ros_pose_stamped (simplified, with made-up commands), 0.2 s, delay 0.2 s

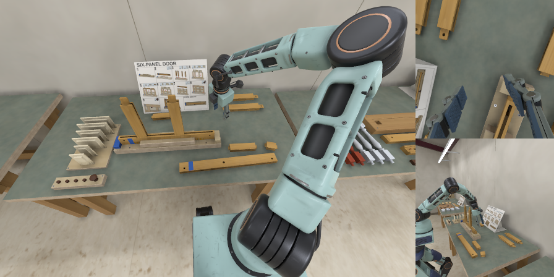R 579 22 176, 28 -7 -96, -82 -53 -20, 67. Base. Camera -9 129 727, 61 -5 -79, -8 -100 0
pose: {position: {x: 0.5792, y: 0.0223, z: 0.1757}, orientation: {x: -0.863, y: 0.484, z: -0.141, w: 0.039}}
gripper: {position: 0.0665}
base: {forward: 0.0000, left: 0.0000, turn_left: 0.000}

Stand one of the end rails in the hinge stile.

pose: {position: {x: 0.5813, y: 0.0223, z: 0.1738}, orientation: {x: -0.863, y: 0.484, z: -0.139, w: 0.038}}
base: {forward: 0.0893, left: 0.0037, turn_left: 0.000}
